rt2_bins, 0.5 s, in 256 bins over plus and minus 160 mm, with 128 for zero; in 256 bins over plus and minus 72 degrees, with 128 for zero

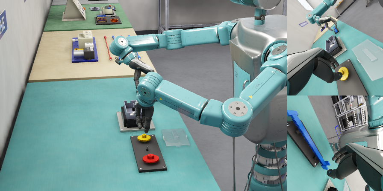R 490 -212 66, 0 47 -88, -100 0 0, 34, tips 15 22 125, 21 71 126, 4 72 125. L 546 171 63, 1 -4 -100, -19 98 -4, 21, tips 15 -28 124, 21 -65 125, 4 -65 125. Base. Camera 740 1701 738, -12 -93 -34, -99 13 -1

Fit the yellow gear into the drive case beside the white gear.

0 128 128 128 128 128 128 164 128 128 128 128 128 128 128 128 128 128 128 117 128 129 128 197 128 128 128 128 128 128 128 128 128 128 128 128
